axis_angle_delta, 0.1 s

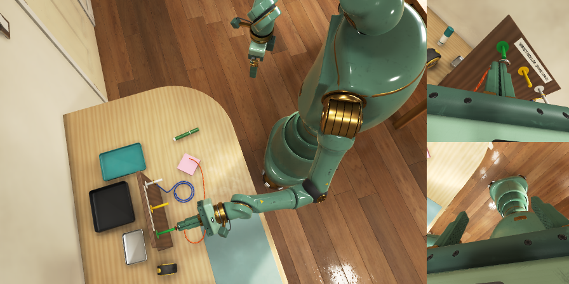R 342 65 383, 0 0 -100, 0 -100 0, 110. L 448 648 234, 84 54 -8, 48 -67 57, 1. Base. Camera 283 665 1229, 14 -31 -94, -96 -27 -5

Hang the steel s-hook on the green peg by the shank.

left position: 0.5 0.3 0.0; gripper: 0.0
